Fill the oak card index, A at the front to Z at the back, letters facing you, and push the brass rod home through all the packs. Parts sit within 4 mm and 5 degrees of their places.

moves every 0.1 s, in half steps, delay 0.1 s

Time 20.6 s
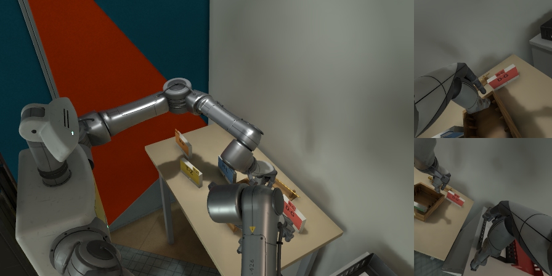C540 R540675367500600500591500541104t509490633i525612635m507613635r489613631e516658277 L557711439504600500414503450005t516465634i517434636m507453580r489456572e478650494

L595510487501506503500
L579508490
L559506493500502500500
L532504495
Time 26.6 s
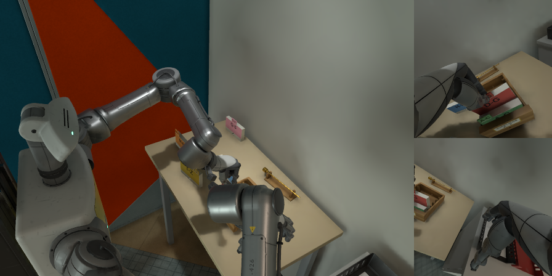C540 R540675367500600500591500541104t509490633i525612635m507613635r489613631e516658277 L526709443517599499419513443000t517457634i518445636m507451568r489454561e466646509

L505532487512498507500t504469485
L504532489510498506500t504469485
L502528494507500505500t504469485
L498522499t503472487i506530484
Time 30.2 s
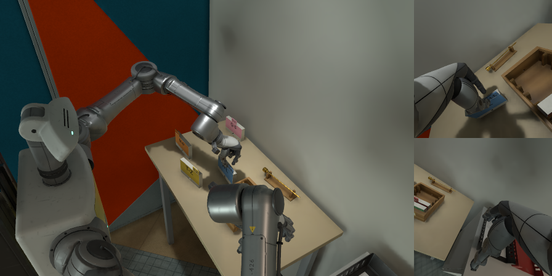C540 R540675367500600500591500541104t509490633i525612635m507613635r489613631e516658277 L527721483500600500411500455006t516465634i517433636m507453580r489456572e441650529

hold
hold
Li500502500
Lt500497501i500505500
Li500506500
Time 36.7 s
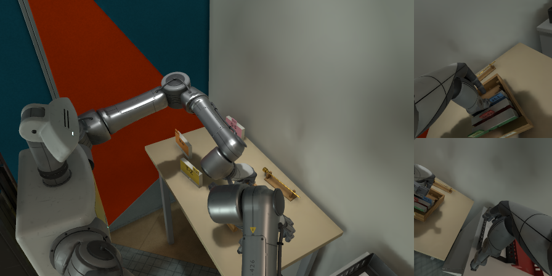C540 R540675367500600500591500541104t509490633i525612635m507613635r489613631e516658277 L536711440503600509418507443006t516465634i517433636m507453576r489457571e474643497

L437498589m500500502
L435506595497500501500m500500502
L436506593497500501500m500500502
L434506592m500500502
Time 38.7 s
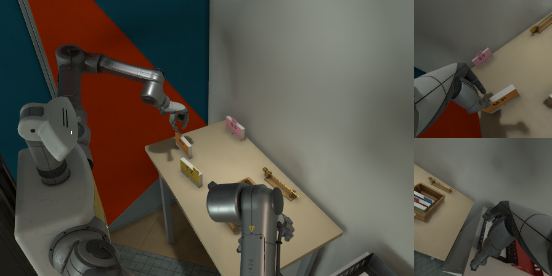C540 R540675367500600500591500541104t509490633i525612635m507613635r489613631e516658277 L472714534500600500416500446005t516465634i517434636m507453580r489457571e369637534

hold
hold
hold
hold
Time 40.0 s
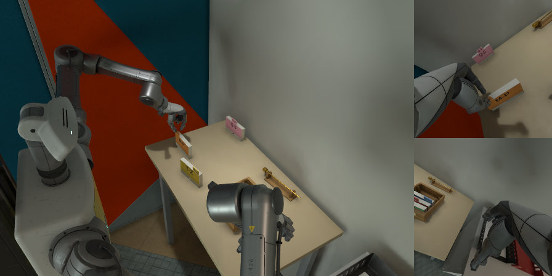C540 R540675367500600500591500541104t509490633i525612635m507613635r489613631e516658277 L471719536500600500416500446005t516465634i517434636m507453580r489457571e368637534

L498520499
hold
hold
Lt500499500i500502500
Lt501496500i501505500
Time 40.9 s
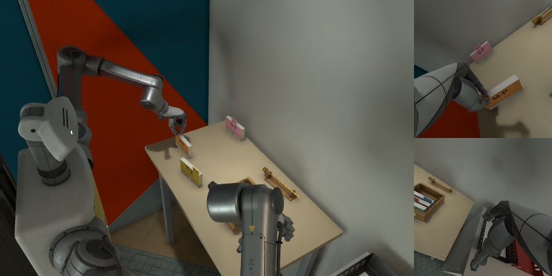C540 R540675367500600500591500541104t509490633i525612635m507613635r489613631e516658277 L471723536500600500416500446000t517461634i518439636m507453580r489457571e370638535

Lt501497500
Li500502499
Lt501487495i502513495m500500499r500499499
Lt503475489i505524489m500500497r500500497
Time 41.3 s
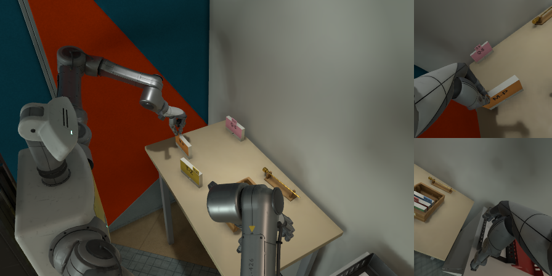C540 R540675367500600500591500541104t509490633i525612635m507613635r489613631e516658277 L471723536500600500416500446000t517460635i518444636m507453580r489457571e370638535

Lt505465483i507531483m500500496
Lt504465482r500500497
Lt505465483i507532482m500500497r500500497
Lt505466483m500500497r500500497
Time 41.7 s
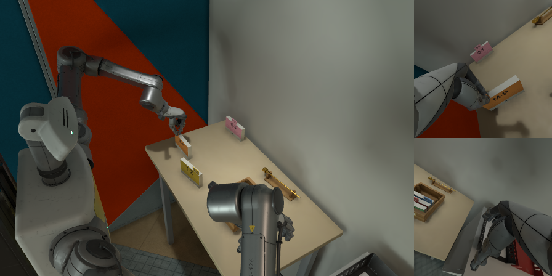C540 R540675367500600500591500541104t509490633i525612635m507613635r489613631e516658277 L471723536500600500416500446000t517458634i518446635m507453576r489457568e370638535

Lt504466484i507533482m500500497r500499497
L499496497t504466483m500500497r500499497
L499480497t504466484m500500497r500499497
L499456497t504466484m500500497r500499497
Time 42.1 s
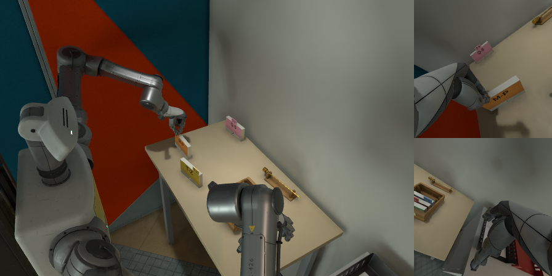C540 R540675367500600500591500541104t509490633i525612635m507613635r489613631e516658277 L471723536500600500416500446000t517458634i518445635m507453573r489456565e370638535

L500428494503500499500t504466484m500500497r500499497
L506408485t504466483m500499497r500499498
L517400472503500499500t504466483r500499499
L531404458503500499500t504466483m500499499r500499499
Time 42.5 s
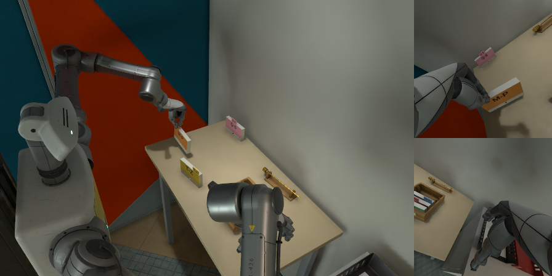C540 R540675367500600500591500541104t509490633i525612635m507613635r489613631e516658277 L471710535501600501416501446000t517457634i518445636m507453569r489455561e366636533

L544418442503500499500t504466483e550490511
L553436430503500499500t504466483
L560456418503502497500t504466483
L564474413t504466483
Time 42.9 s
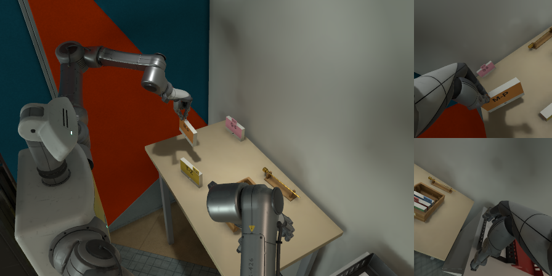C540 R540675367500600500591500541104t509490633i525612635m507613635r489613631e516658277 L480693524502600503416503446000t517457634i518445636m507452568r489454560e375633535

L566486412503500499500t504466483
L566494412t504466483e623496503
L565500409503500499500t504466483e624494495
L564500411t504466483e626496485
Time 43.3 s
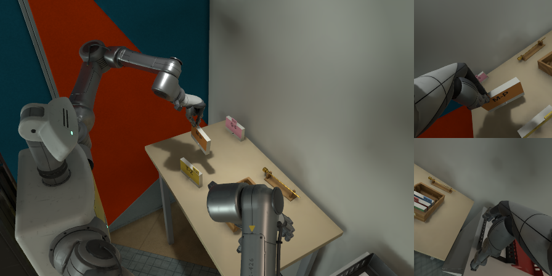C540 R540675367500600500591500541104t509490633i525612635m507613635r489613631e516658277 L494689506503600505416505446000t517457634i518445636m507452568r489454560e398633537

L564498411501500496500t504466483e625500476
L566498412t504466483e620496467
L566500412501502498500t504466483e619498458
L566500412503502499500t504466483
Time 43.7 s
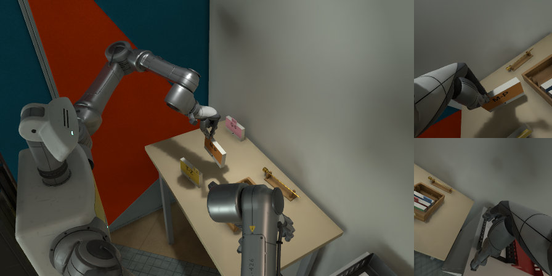C540 R540675367500600500591500541104t509490633i525612635m507613635r489613631e516658277 L509690488504600506416507446000t517457634i518445636m507452568r489454560e424632532

L564500411t504466483
L564498411501500496500t504466483
L564498413501500496500t504466483
L560498418t505466483
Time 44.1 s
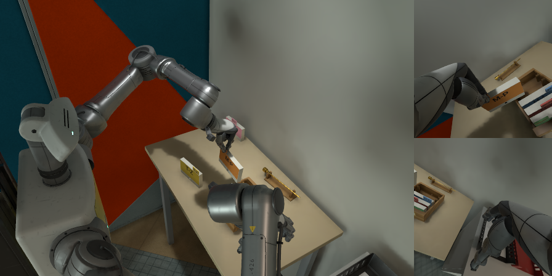C540 R540675367500600500591500541104t509490633i525612635m507613635r489613631e516658277 L523690469504600508416508446000t517457634i518445636m507452568r489454560e447631521

L549500435501500496500t505466483
L533500453t505466483
L516498476501500498500t505466483
Lt505466483
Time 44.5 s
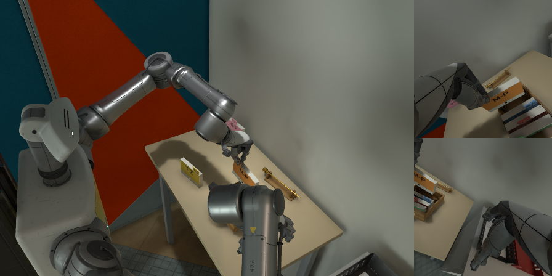C540 R540675367500600500591500541104t509490633i525612635m507613635r489613631e516658277 L534691455505599509416509446000t517457634i518445636m507452568r489454560e462632509

Lt505466483
Lt505466483
Lt505466483
Lt505466483
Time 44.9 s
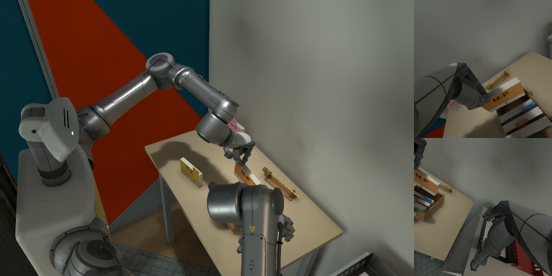C540 R540675367500600500591500541104t509490633i525612635m507613635r489613631e516658277 L535690454506599509416510446000t517457634i518445636m507452568r489454560e463632508

L497498503t505466483
L496496505t505466483
Lt505466483
Lt505466483
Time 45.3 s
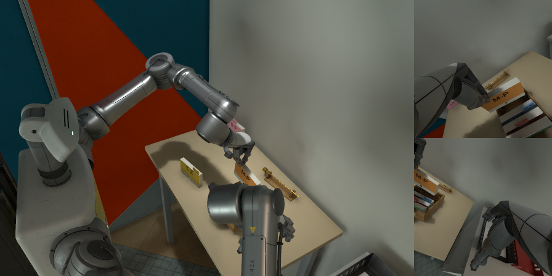C540 R540675367500600500591500541104t509490633i525612635m507613635r489613631e516658277 L535690454506599509416510446000t517457634i518445636m507452568r489454560e462632508

Lt505466483
Lt505466483i507533482
L497504501t505466483
L497512501498498499500t505466483
L497522501498496499500t505466483
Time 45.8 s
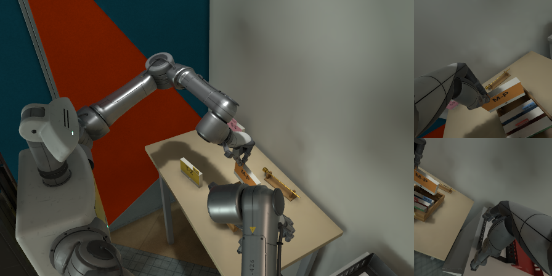C540 R540675367500600500591500541104t509490633i525612635m507613635r489613631e516658277 L535691454506599509416510446000t517457634i518445636m507452568r489454560e462632508

L497532501500496500500t505466483
L498540499t505466483
L496546499t505466483
L499542497498500499500t505466483
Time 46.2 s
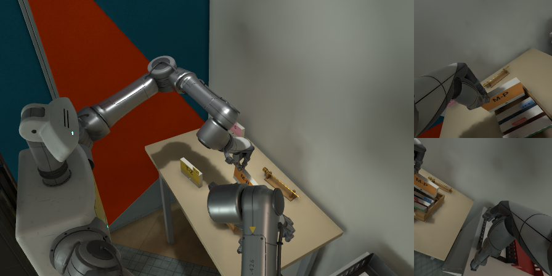C540 R540675367500600500591500541104t509490633i525612635m507613635r489613631e516658277 L535697454505599509417509444000t517457634i518445636m507452568r489454560e464635508

L500534494t505466483
L503528493t505466483
L503528493t505466483
L498530499495500496500t505466483
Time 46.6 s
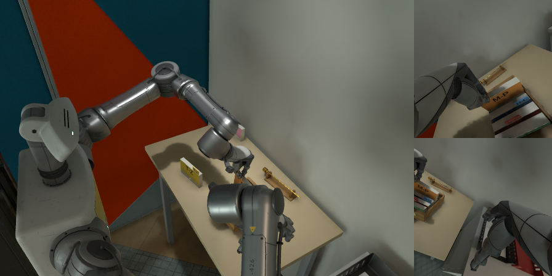C540 R540675367500600500591500541104t509490633i525612635m507613635r489613631e516658277 L536706453505600508417509444000t517457634i518445636m507452568r489454560e466640507

L490532509490500494500t505466483
L488534515488500493500t505466483
L490536513488500493500t505466483
L493532508491500495500t505466483
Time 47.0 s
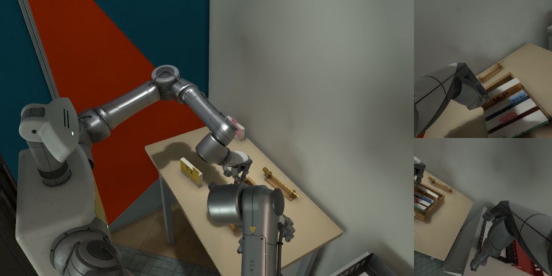C540 R540675367500600500591500541104t509490633i525612635m507613635r489613631e516658277 L535713454508600503418508444000t517457634i518445636m507452568r489454560e465645510

L494524504495500496500t505466483
L495516502t502482493i503517493
Lt500501500i500501500
L497500501i499500500
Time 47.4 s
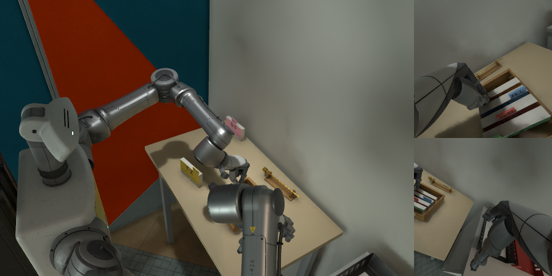C540 R540675367500600500591500541104t509490633i525612635m507613635r489613631e516658277 L535719455511599499418508444000t517457634i519445636m507452568r489454560e463649513

Lt500501500i499500500
Li499499500
L497500501t500500499
Lt499504499i498492500m500500501r500500501
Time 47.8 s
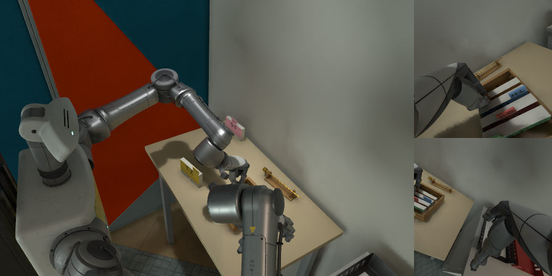C540 R540675367500600500591500541104t509490633i525612635m507613635r489613631e516658277 L535719455511599499418508443000t517460634i518443636m507452568r489454560e463650513

Lt499508499i499487498m500501506r500502505
Lt499508500i499488498r501503507
Lt499503500i499495499m500501508r501503507
L497494501t500499501i500500501r500501506
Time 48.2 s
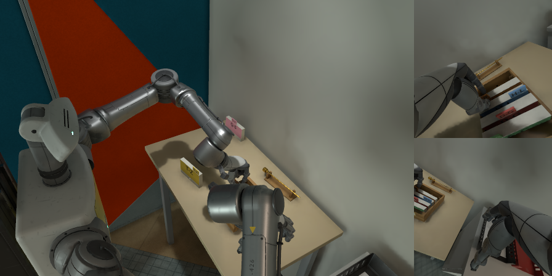C540 R540675367500600500591500541104t509490633i525612635m507613635r489613631e516658277 L535719455511599499418508443009t516467634i517432634m507453573r489456566e463650513

L497476501m500500505
L498454506r500500503
L497442529m500500502
L498444559501500503500r500500501
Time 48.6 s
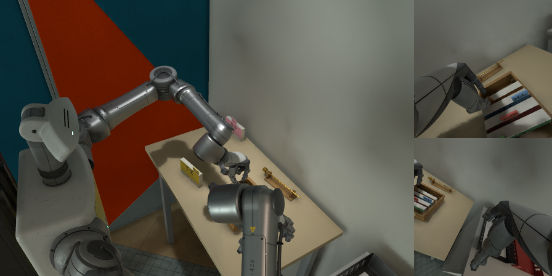C540 R540675367500600500591500541104t509490633i525612635m507613635r489613631e516658277 L535713455511599499418508444006t516466635i517433635m507453579r489457571e462647513

L498466587
L500492605499500502500
L498506615499498504500m500500501
L498506615
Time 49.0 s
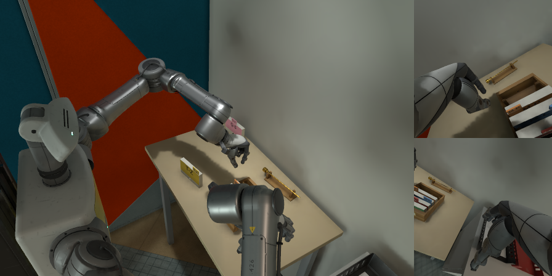C540 R540675367500600500591500541104t509490633i525612635m507613635r489613631e516658277 L535708474509600499418507443006t516466635i517433635m507453580r489457571e451643522

L499506613501500503500
L500506611501500503500
L500508611501500503500
L499506613501500503500
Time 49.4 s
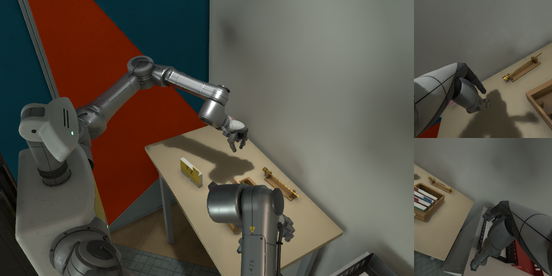C540 R540675367500600500591500541104t509490633i525612635m507613635r489613631e516658276 L535710498506600499418505443006t516466635i517433635m507453580r489457571e439645530

L499506613501500503500
L499506613
L498506611501498503500
L500504611
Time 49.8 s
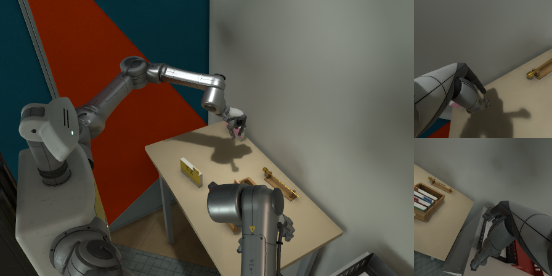C540 R540675367500600500591500541104t509490633i525612635m507613635r489613631e516658276 L535712522504600500418503443006t516466635i517433635m507453580r489457571e430647534

L500506611501500503500
L500506611
L499506609501500503500
L498506604
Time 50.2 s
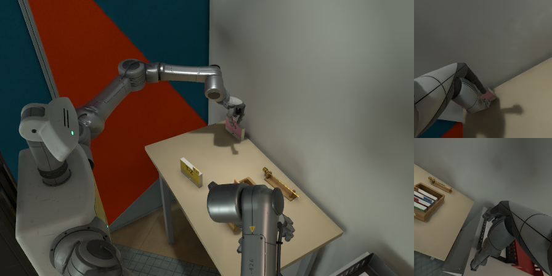C540 R540675367500600500591500541104t509490633i525612635m507613635r489613631e516658277 L535713546501600500418501443006t516466635i517433635m507453580r489457571e427651536

L499506585
L500502562502498501500
L499500530
L499498508
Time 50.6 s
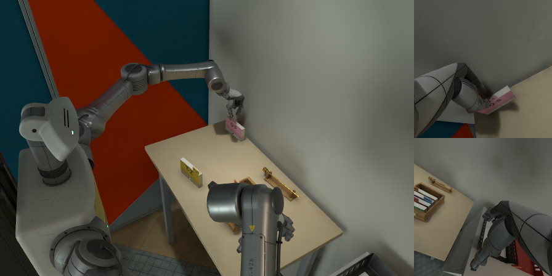C540 R540675367500600500591500541104t509490633i525612635m507613635r489613631e516658277 L535714563500600500418499443006t516466635i517433635m507453580r489457571e429655536

hold
hold
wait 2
L500496496
hold
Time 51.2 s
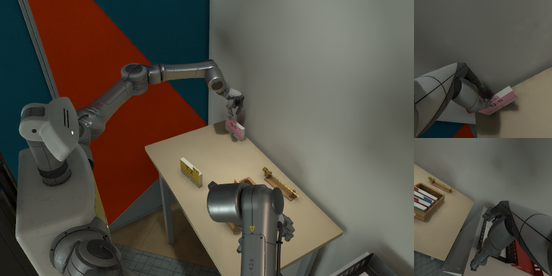C540 R540675367500600500591500541104t509490633i525612635m507613635r489613631e516658277 L536714563500600500418500443006t516466635i517433635m507453580r489457571e429655535

hold
hold
L499518497
L499536497498502499500
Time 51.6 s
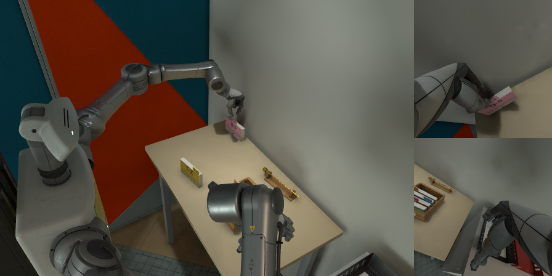C540 R540675367500600500591500541104t509490633i525612635m507613635r489613631e516658277 L536714563500600500418500443006t516466635i517433635m507453580r489457571e429655535

L498542499
L498534499
L497520497
hold
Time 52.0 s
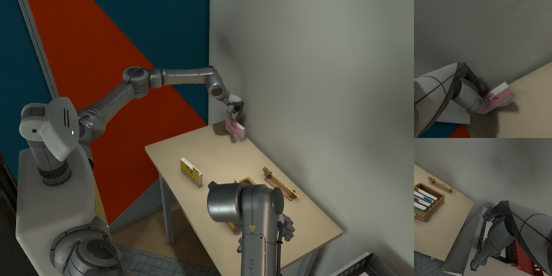C540 R540675367500600500591500541104t509490633i525612635m507613635r489613631e516658277 L536723563500600499418500443006t516466635i517433635m507453580r489457571e429659535

hold
Lt501497500i500501500
Lt501494500i500504500
hold
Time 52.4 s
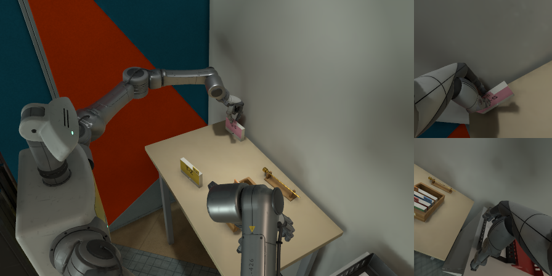C540 R540675367500600500591500541104t509490633i525612635m507613635r489613631e516658277 L536723563500600499418500443004t516464635i517434635m507453580r489457571e429660535

Lt501495500i500505500
Lt501495500i501505500
Lt501495500i501505500
Lt501495500i501505500
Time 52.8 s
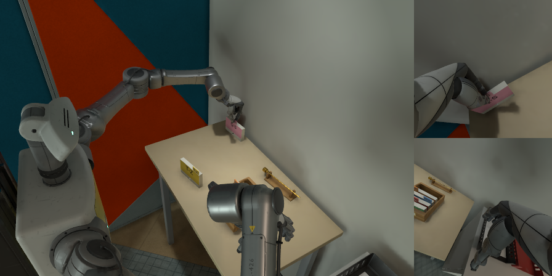C540 R540675367500600500591500541104t509490633i525612635m507613635r489613631e516658277 L536723563500600499418500443000t517458635i518440636m507453580r489457571e429660535

Lt500498499i500502499
Lt501486495i502513495m500500498r500500498
Lt503474488i504524488m500500496r500500497
Lt504467483i506532483r500500497
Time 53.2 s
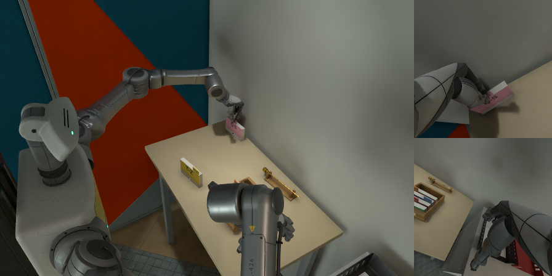C540 R540675367500600500591500541104t509490633i525612635m507613635r489613631e516658277 L536723563500600499418500443000t517456634i518441635m507453579r489457570e429660535

Lt504468484m500500496r500500497
Lt504469484i506532482m500500497r500500497
Lt504469484m500500497r500500497
Lt504469484i506531483m500500497r500500497
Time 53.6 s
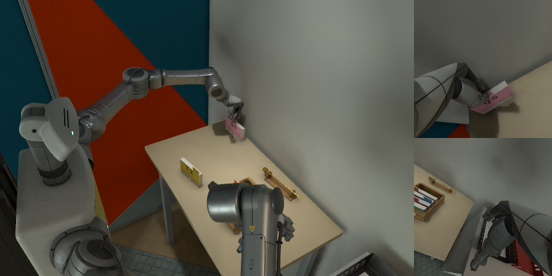C540 R540675367500600500591500541104t509490633i525612635m507613635r489613631e516658277 L536723563500600499418500443000t518455634i518442635m507453575r489457566e429660535

L498494499t504469484m500500497r500499497
L498476499t504469484m500500497r500499497
L499452497t504469484m500500497r500499497
L500422489501500498500t503469484m500499497r500499498
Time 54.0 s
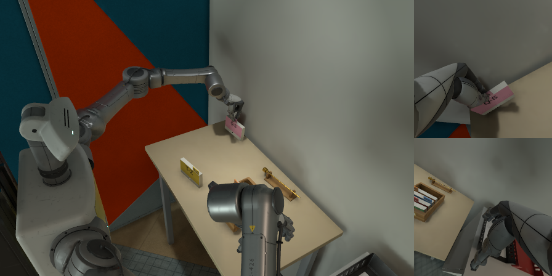C540 R540675367500600500591500541104t509490633i525612635m507613635r489613631e516658277 L536720563500600499418500443000t518454634i518442635m507453571r489456563e429659536

L499400480500500496500t503469484
L498394461500500496500t503469484m500499498r500498499
L500402440498502495500t503469484m500499499e495452496
L504422418498502495500t503469484e498454493
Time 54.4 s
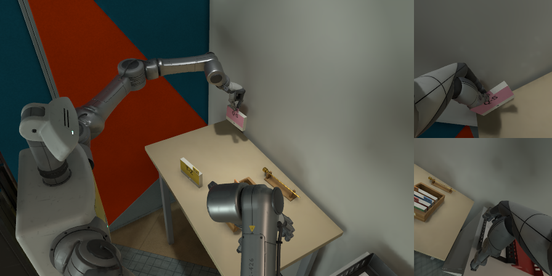C540 R540675367500600500591500541104t509490633i525612635m507613635r489613631e516658277 L536701557503600499418502443000t518454634i518442635m507452568r489454561e427650536

L506442402t503469484
L506464391499502497500t503469484
L507478387499502497500t503469484
L506490384499502497500t503469484
